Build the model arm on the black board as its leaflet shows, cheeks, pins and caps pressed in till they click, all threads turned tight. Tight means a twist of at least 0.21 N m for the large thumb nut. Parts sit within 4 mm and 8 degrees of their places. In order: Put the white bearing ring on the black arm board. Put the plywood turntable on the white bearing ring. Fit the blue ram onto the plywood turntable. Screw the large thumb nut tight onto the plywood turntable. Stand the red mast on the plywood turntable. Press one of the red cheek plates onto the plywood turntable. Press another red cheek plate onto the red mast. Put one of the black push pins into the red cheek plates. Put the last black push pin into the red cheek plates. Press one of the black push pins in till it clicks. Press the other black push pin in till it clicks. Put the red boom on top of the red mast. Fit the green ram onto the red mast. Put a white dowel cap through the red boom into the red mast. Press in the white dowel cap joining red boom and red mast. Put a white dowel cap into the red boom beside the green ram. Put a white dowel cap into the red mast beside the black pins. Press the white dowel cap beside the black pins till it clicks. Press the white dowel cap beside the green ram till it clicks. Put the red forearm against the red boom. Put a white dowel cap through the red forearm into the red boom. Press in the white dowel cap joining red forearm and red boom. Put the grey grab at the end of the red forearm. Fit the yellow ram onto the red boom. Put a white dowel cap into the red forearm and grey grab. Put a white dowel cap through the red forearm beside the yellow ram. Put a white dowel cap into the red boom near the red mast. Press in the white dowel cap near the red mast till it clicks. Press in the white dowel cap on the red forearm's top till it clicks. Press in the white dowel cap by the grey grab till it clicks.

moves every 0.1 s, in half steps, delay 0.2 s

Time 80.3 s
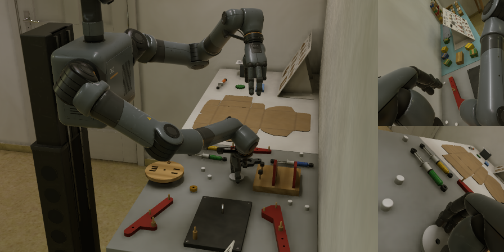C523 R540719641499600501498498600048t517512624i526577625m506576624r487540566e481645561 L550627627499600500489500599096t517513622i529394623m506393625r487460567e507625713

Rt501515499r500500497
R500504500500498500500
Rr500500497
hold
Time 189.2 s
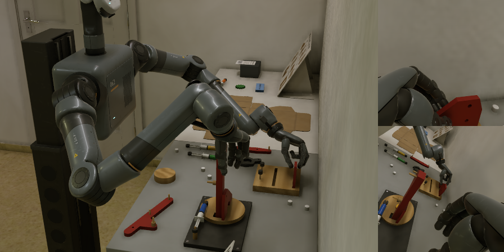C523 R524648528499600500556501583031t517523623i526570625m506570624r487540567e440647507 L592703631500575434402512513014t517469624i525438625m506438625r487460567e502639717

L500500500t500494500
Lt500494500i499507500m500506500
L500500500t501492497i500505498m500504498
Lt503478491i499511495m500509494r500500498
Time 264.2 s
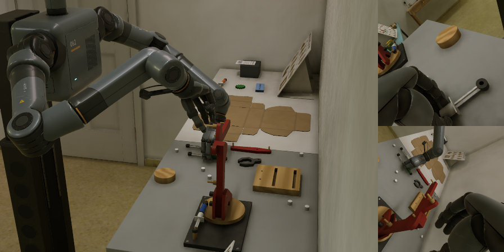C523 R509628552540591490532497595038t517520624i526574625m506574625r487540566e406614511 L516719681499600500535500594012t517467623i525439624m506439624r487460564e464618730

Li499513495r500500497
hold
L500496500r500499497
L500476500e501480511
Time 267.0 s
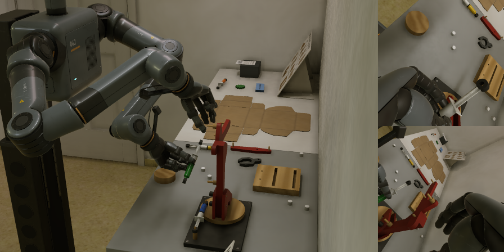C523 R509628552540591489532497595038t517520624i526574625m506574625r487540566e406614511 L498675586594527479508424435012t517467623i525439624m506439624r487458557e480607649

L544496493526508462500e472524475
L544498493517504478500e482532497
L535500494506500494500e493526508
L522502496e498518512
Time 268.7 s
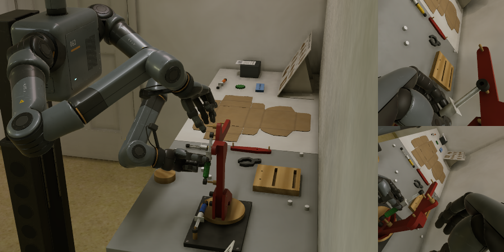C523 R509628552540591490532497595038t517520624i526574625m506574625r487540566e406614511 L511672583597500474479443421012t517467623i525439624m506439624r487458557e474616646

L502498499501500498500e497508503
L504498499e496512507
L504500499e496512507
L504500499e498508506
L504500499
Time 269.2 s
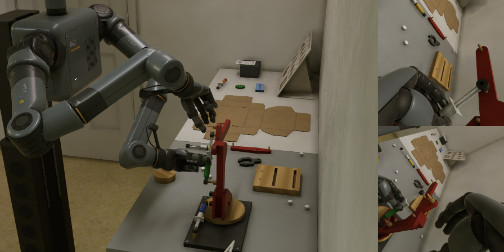C523 R509627552540591490532497595038t517520624i526574625m506574625r487540566e406614511 L511672582597500474478443421012t517467623i525439624m506439624r487458557e473618647

L504500499
L504498499
L505498497
L509500499
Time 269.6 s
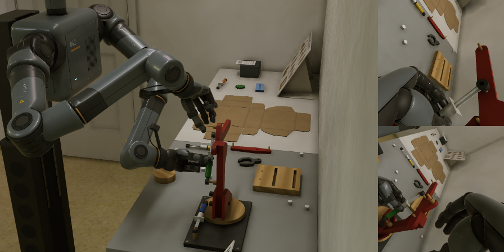C523 R509628552540591490532497595038t517520624i526574625m506574625r487540566e406614511 L512672582597500474478443421012t517467623i525439624m506439624r487458557e473619648

L509500499
L509500499
L509500499e496510505
L507500498e495514509
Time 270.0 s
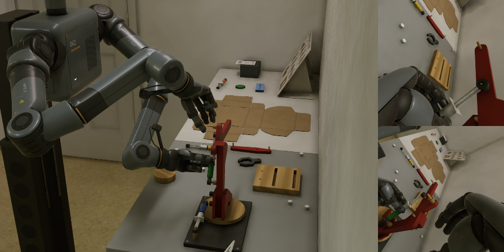C523 R509628552540591490532497595038t517520624i526574625m506574625r487540566e406614511 L514672582597500474478443421012t517467623i525439624m506439624r487458557e473618647

L504500499e496510505
hold
L502500501
hold
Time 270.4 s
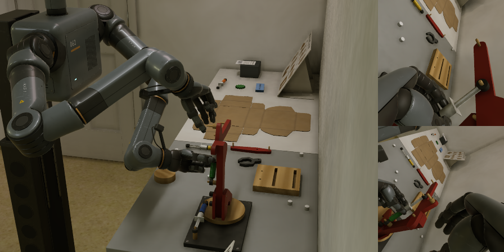C523 R509628552540591490532497595038t517520624i526574625m506574625r487540566e406614511 L515672581597500474478443421012t517467623i525439624m506439624r487458557e472621648

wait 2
Lt502487496i500507498m500506498
Lt501500500i500501500m500501500
Lt500501500i500499500m500499500
Lt500501500i500498500m500498500
Lt500501500i500498500m500498500
Lt500502500i500497500m500497500
Lt500507500i501494500m500493500r500501504
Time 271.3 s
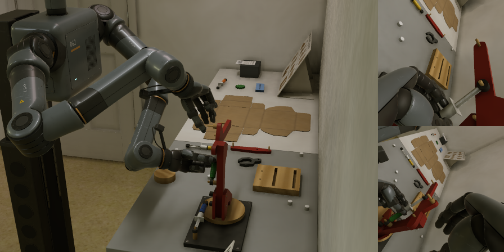C523 R509628552540591490532497595038t517520624i526574625m506574625r487540566e406614511 L516672581596500474478443421016t517470623i525437625m506437625r487458557e472621648

Lt500506500r500502506
Lm500496500r500502506
Lr500501505
Lr500500504
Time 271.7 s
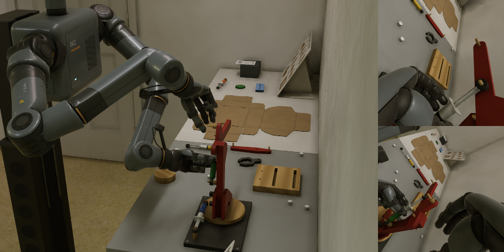C523 R509628552540591490532497595038t517520624i526574625m506574625r487540566e406614511 L516672581597500474478443421028t517476624i526431625m506431625r487459561e472621648

hold
hold
Lr500500501
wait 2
Rt500499500i500502500m500499499
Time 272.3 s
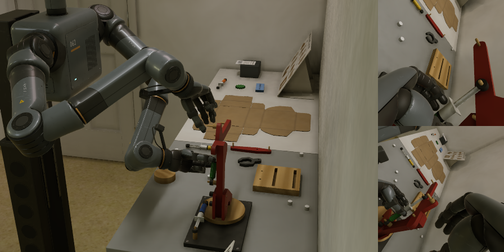C523 R509628552540591490532497595038t517520624i526574625m506574625r487540566e406614511 L516672581596500474478443421029t517476623i526431625m506430625r487460567e472621648

Rt500492501i501509502m500490495
Rt500481501i502521502m500479480
Rt500473499i503526499m500473462
Rt500475497i502521497m500481458
Rm500492473
Rm500499489
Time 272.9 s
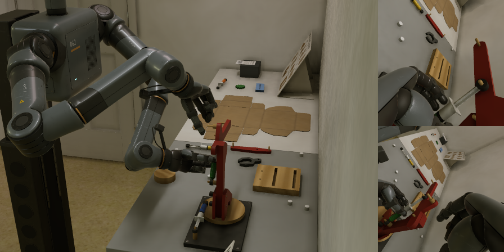C523 R509628552540591490532497595058t517498624i528597626m506548595r487540566e406614511 L516672581596500474478443421029t517476623i526431625m506430625r487460567e472621648

Rm500500496
hold
hold
hold
Rt500505501i499491501 L477498506
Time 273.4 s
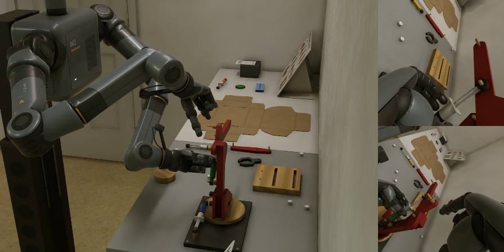C523 R509628552540591490532497595071t517487622i529605624m506544575r487540566e406614511 L516672581596500474478443421029t517476623i526431625m506430625r487460567e472621648

Rt500511502i499485501 L454498513498500501500
Rt500513501i499486500 L440498517487500509500
Rt500514501i499489500 L439496521475500520500
Rt500512500i499488500 L454488519462498528500
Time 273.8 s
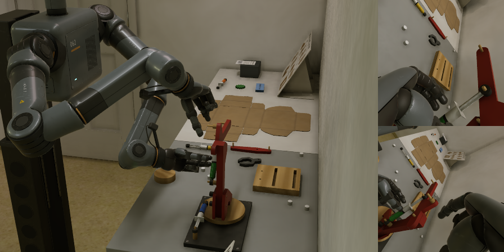C523 R509628552540591490532497595058t517495623i528593625m506544575r487540566e406614511 L509672583596501473479441422029t517476623i526431625m506430625r487460567e472621650

Rt500513500i499487500 L474480517454496534500
Rt500512500i499488500 L486474517451494537500
Rt500511500i499488500 L492470519449494537500
Rt500508500i500495500 L499466523451492537500
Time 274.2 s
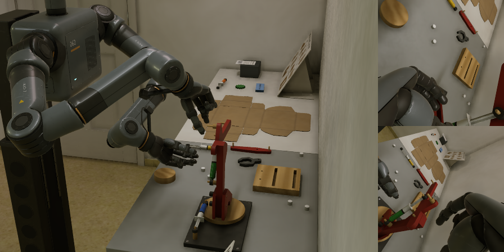C523 R509628552540591490532497595032t517512624i526576625m506544575r487540566e406614511 L500669588595517473501415447029t517476623i526431625m506430625r487460567e478623665

R495502503502500501500t500507500i500495500 L502464526453490538500
R478512512510502501500t500497500i500498500 L506462527453488538500
R454526521521504498500t500505499i499489498m500500499r500500499 L510462528455486538500
R426542521535502494500t500502500i500499500m500499500r500500501 L513460531457484539500
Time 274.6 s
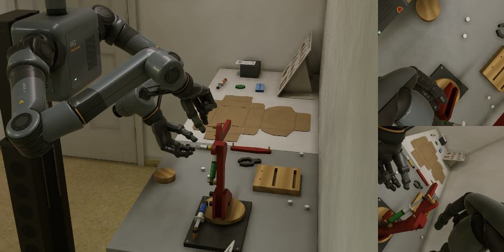C523 R507629554540591493532493594020t517520624i526569625m506544575r487540566e403615511 L500661593589534471531406483029t517476623i526431625m506430625r487460567e480625684

R409554522542500492500t500505500 L517458532457480539500
R426570538537502497500t500505500i500499500r500500501 L520458536460478540500
R455586557529502503500t501515497i499486496m500500497r500500497 L524456537462476543500
R486594573519504506500t500503500i500498500m500501500r500500499 L532458537462474543500
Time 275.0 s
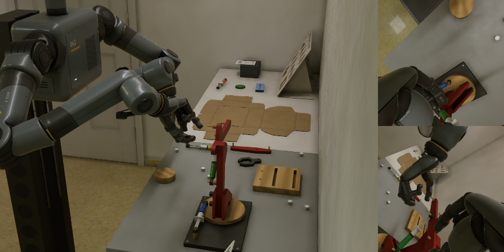C523 R491640561544588517533467588015t517524624i525566625m506543575r487540567e381627517 L503652600580551469558421519029t517476623i526431625m506430625r487460567e475627701

R505592579512506510500t499498500i500506501 L537460536464470541500
R514588584507506512500m500500502 L537458535469466541500e479512521
R520584586503506511500r500500501e534544540 L539456531473464540500
R525580587498506512500e542550548 L539458523476460539500
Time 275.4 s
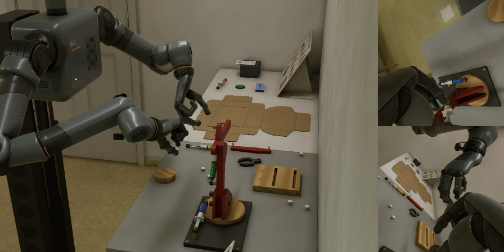C523 R490660578539589525539460583012t517527623i525566625m506544575r487540566e379636524 L510643608568567471570452553029t517476623i526431625m506430625r487460567e470629709

R531578589496508513500e551550553 L540462519478456537500
R537574591495510515500e556548561 L540464514479452535500
R540572594493510517500e562544571 L538466512482450532500
R542568595490510518500e566538579 L535468509485448529500
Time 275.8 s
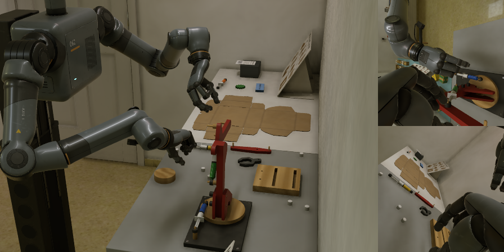C523 R496678598530593522548466581014t516526623i525568625m506544575r487540567e390647536 L518635613555581478557483580029t517476623i526431625m506430625r487460567e469631708

R544566595490510518500e570532584 L530468505485448527500
R546564596488510519500e573522589 L522474505489456522500
R548562594488512519500e578508587 L515482505493468517500
R550562595487514521500e595486567 L509490505495482509500
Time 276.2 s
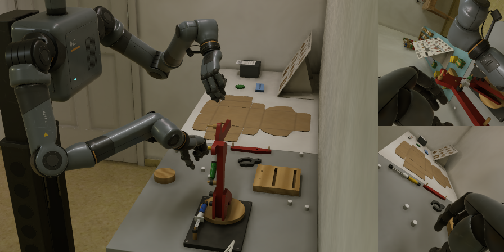C523 R504692616519597514557477579014t516525623i525568625m506544575r487540567e401652549 L524629614544589487528500596029t517476623i526431625m506430625r487460567e470632705

R548564590485514521500e608466550 L503494503497492503500
R541556565486512517500e589464544 L500498500
R531546543492510512500e558474549
R516528522496508507500e529486536
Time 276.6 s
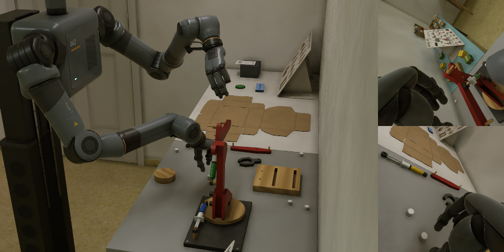C523 R514707637502600502567497574014t516526623i525568625m506544575r487540567e426648567 L526627615540591489516505599029t517476623i526431625m506430625r487460567e471632703

R506510508
hold
hold
hold
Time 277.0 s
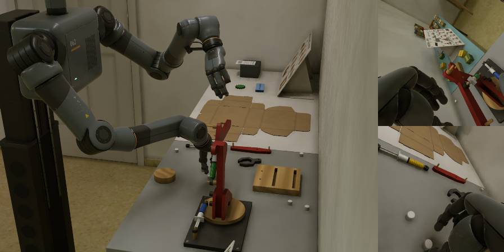C523 R516711641499600500569501572014t516525623i525568625m506544575r487540567e430646572 L526627615540591489516504599029t517476623i526431625m506430625r487460567e471632703

hold
R502518501t501502500i500498500
R500532500t501506499i500494499m500500499r500500499
R501534498t500501500i500499500m500500499r500500501
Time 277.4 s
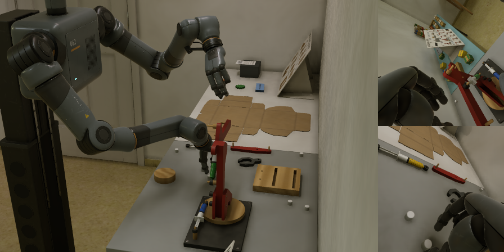C523 R517712640499600501569500572014t517526623i525567625m506544575r487540567e430646573 L526627615540591489516504599029t517476623i526431625m506430625r487460567e471632703

R501530498t500507499i499494498r500500499
R500516500t501514496i499486495m500500497r500500497
Rt500501500i500499500m500500501r500500499
Rt500494501i501506502r500500501
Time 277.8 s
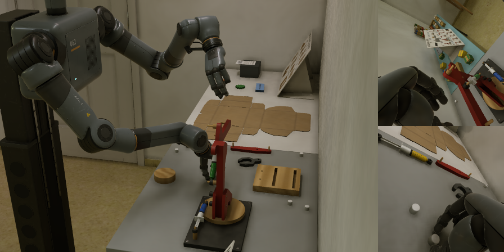C523 R517718640499600500569501572006t517531623i525562624m506544574r487540566e430646575 L526627615540591489516504599029t517476623i526431625m506430625r487460567e471632703

Rt501492502i501507502m500500502
Rt500495501
R500500500t500501501i500498501
R499502502t500506500i500495500
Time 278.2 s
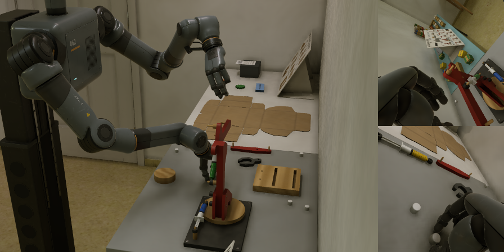C523 R517718640499600500569500572012t517527623i525566625m506544575r487540566e430646575 L526627615540591489516504599029t517476623i526431625m506430625r487460567e471632703

Ri500494500
Rt500506500i499493500
R500500500t500505500i500494500
Rt500501500i500497499
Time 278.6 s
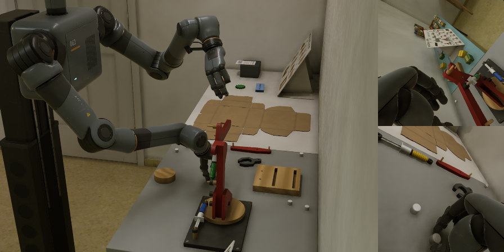C523 R517718641499600501569500572005t517532624i525561626m506544575r487540566e430646575 L526627615540591489516504599029t517476623i526431625m506430625r487460567e471632703

Rt501504498i500494497m500500499r500500499
Rt501507498i499492497m500500497r500500497
Rt501507498i499493498
Rt501508498m500500497r500500497
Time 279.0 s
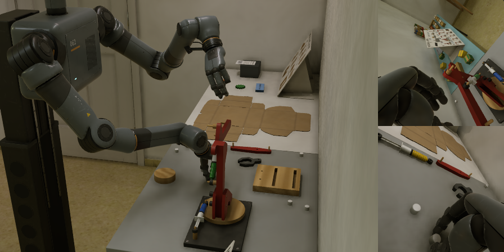C523 R517719641499600500569500572003t517532624i525559625m506544574r487540565e431646575 L526627615540591489516504599029t517476623i526431625m506430625r487460567e471632703

Rm500500497r500500497
Rm500500497
Rt502507498m500500497r500500497
R500496500
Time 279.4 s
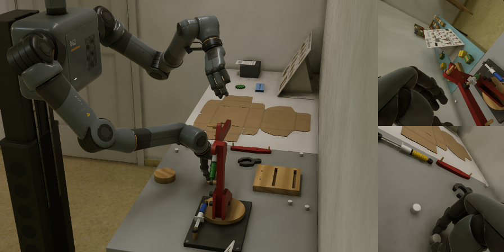C523 R517719641499600500569500572003t516533623i525559625m506544570r487540561e431646575 L526627615540591489516504599029t517476623i526431625m506430625r487460567e471632703

R500480500i499493498m500500497r500501498
R499460498499500498500
R491436487495496484500
R482418469489492469500e462516432
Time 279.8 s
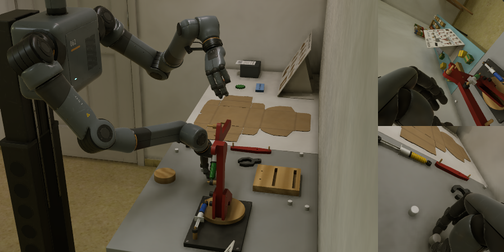C523 R517714640500600500569500572002t516533623i525559625m506544567r487541559e430646573 L526627615540591489516504599029t517476623i526431625m506430625r487460567e471632703

R470418447484488457500m500501499r500501499e445516414
R464426426480486450500
R461434417478484449500
R460438412475484451500
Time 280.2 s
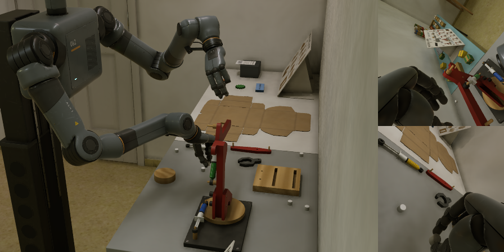C523 R512696629530595490562488578003t516533623i525559625m506545565r487542558e417650556 L526627615540591489516505599029t517476623i526431625m506430625r487460567e471632703

R462440413473484452500
R462438413471484451500
R464436414470484453500
R464436414469486453500
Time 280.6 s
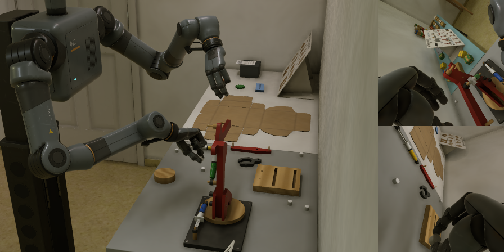C523 R505681609564574479546484587003t516533623i525559625m506545565r487542558e399648539 L526627615540591489516505599029t517476623i526431625m506430625r487460567e471632703

R468434415469488453500
R471434416469490451500
R485436418470494449500
R499442422470496449500
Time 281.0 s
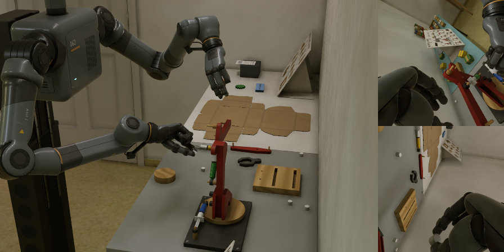C523 R499665590587541473533490594003t516533623i525559625m506545565r487542558e378642531 L526627615540591489516504599029t517476623i526431625m506430625r487460567e471632703

R523460432472498456500
R544480446477500466500
R546490466487500481500
R536498484
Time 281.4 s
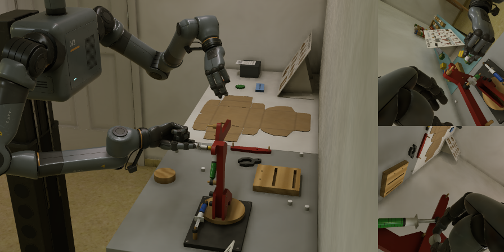C523 R503654576596505471529500596003t516533623i525559625m506545565r487542558e366650548 L525627615540591489516504599029t517476623i526431625m506430625r487460567e471632703

R521500492501502498500
hold
hold
hold
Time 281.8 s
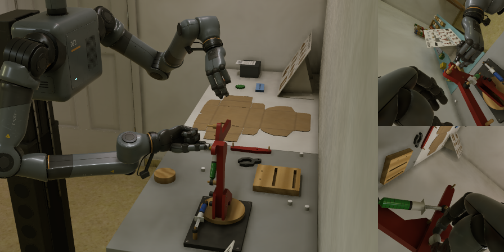C523 R509654573596502471529500596003t516533623i525559625m506545565r487542558e371652550 L526627615540591490516504599029t517476623i526431625m506430625r487460567e471632703

R502500501t503506498i499492497
hold
hold
R502500499498498499500
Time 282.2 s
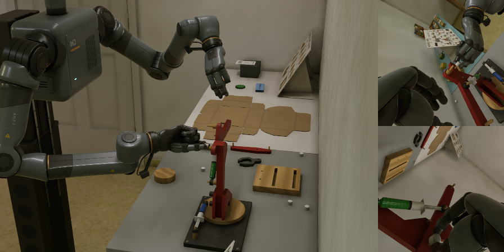C523 R509654573595502470530500596003t517532623i525559625m506545565r487542558e371652550 L526627615540591489516504599029t517476623i526431625m506430625r487460567e471632703

R507500498
R507500498
R507500498501500498500
R505500497
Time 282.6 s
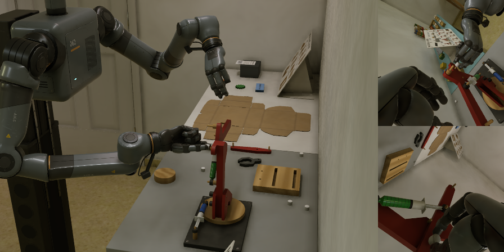C523 R510654573596501471529501596004t517532623i525558625m506545565r487542558e372652549 L526627615540591489516504599029t517476623i526431625m506430625r487460567e471632703

R504500499
R504500499
R504500499
R505500497
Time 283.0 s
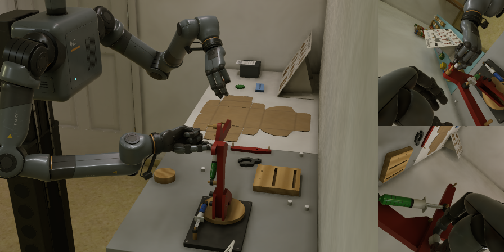C523 R511654573596500471529501596004t517532623i525558625m506545565r487542558e373653550 L526627615540591489516504599029t517476623i526431625m506430625r487460567e471632703

R504500499
R502500499
hold
hold
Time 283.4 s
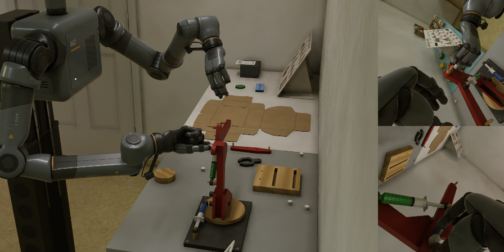C523 R512654572596500471529501596004t517532623i525558625m506545565r487542558e374653550 L526627615540591489516504599029t517476623i526431625m506430625r487460567e471632703

hold
Rt501504499i500497499
Rt501500500i500500501
Rt500499500i500501500
Rt500498500i500501500
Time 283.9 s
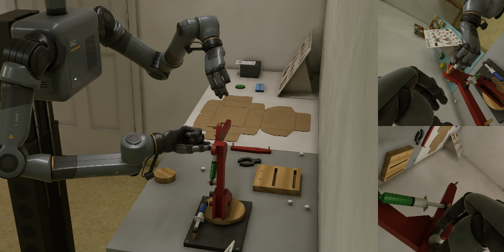C523 R512654572596500471529501596004t517531623i525559625m506545565r487542558e374653550 L526627615540591489516504599029t517476623i526431625m506430625r487460567e471632703

Rt500498500i500502499
Rt500497500i500503500
Rt500495500i501506500m500499504r500499503
Rt500497500m500500506r500499505
